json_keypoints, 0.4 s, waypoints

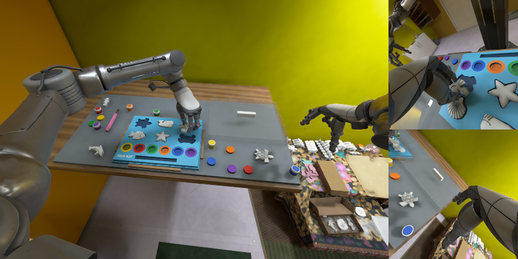R 618 -269 138, 2 1 -100, 88 48 2, 104, tips 9 -10 133, 26 112 135, 6 113 135, -11 43 71. L 604 178 75, 0 -2 -100, 55 84 -2, 24, tips 15 -29 134, 26 -68 135, 7 -69 135, -11 -46 61. Base. Head 15 46. Camera 115 21 574, 68 18 -71, 26 -96 0
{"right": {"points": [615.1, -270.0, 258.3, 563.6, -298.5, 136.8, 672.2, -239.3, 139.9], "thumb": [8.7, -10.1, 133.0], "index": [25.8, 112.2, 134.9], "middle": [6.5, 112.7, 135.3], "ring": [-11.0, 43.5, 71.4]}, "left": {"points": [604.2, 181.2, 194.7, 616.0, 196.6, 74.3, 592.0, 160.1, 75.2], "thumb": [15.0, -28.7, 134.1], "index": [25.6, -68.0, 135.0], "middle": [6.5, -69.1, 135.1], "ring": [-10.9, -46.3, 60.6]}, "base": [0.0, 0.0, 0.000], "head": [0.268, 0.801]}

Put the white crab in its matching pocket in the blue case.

{"right": {"points": [614.9, -270.1, 258.5, 563.5, -298.5, 137.0, 672.0, -239.3, 140.1], "thumb": [8.8, -9.9, 133.1], "index": [25.9, 112.3, 134.9], "middle": [6.5, 112.7, 135.4], "ring": [-11.0, 43.5, 71.3]}, "left": {"points": [578.7, 178.1, 189.7, 588.9, 183.5, 69.4, 563.1, 170.8, 70.1], "thumb": [14.0, -39.6, 131.1], "index": [24.4, -62.9, 134.2], "middle": [6.2, -64.3, 133.2], "ring": [-10.9, -45.6, 61.0]}}
